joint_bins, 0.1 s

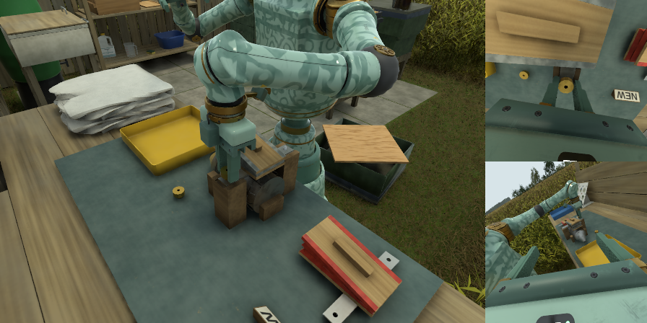R joints 54 36 -22 124 -96 77 -33, 402 -58 1237, 5 98 -21, 99 -8 -13, 110. L joints 81 62 -62 77 -145 126 155, 513 476 1034, 1 0 -100, -14 99 0, 27. Torso joints 343. Base. Camera 683 891 1397, -35 -71 -61, -90 44 0

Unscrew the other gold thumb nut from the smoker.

128 128 128 128 128 128 128 255 133 129 121 128 134 124 86 97 128 128 128 128
